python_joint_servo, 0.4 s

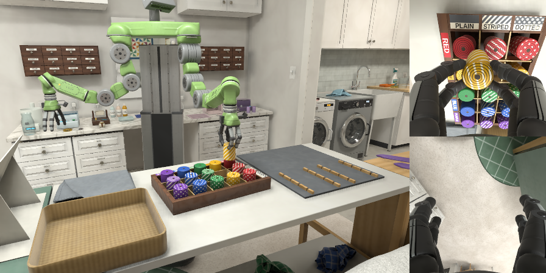R joints 73 -18 66 67 110 158 37, 181 -556 181, 0 0 -100, 100 1 0, 126, tips 18 -74 147, 18 74 147, -18 74 147, -18 -74 147. L joints 22 19 34 60 118 149 -58, 533 403 167, -1 0 -100, 90 44 -1, 35, tips 19 26 145, 18 -26 146, -18 -25 146, -18 25 146. Torso joints 782. Base. Camera 1701 286 535, -96 0 -27, 1 100 -1
right.servo_j([1.277, -0.311, 1.160, 1.169, 1.928, 2.764, 0.641])
right.gripper.move(0.126)
right.move_thumb(0.018, -0.074, 0.147)
right.move_index(0.018, 0.074, 0.147)
right.move_middle(-0.018, 0.074, 0.147)
right.move_ring(-0.018, -0.074, 0.147)
left.servo_j([0.391, 0.325, 0.585, 1.049, 2.057, 2.601, -1.004])
left.gripper.move(0.035)
left.move_thumb(0.019, 0.026, 0.145)
left.move_index(0.018, -0.026, 0.146)
left.move_middle(-0.018, -0.025, 0.146)
left.move_ring(-0.018, 0.025, 0.146)
torso.move(0.782)
base.move(0.000, 0.000, 0.000)

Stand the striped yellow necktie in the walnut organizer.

right.servo_j([1.279, -0.314, 1.163, 1.170, 1.928, 2.765, 0.638])
left.servo_j([0.303, 0.567, 0.336, 0.955, 2.239, 2.373, -0.737])
left.gripper.move(0.020)
left.move_thumb(0.019, 0.019, 0.143)
left.move_index(0.018, -0.014, 0.142)
left.move_middle(-0.018, -0.015, 0.143)
left.move_ring(-0.018, 0.013, 0.142)
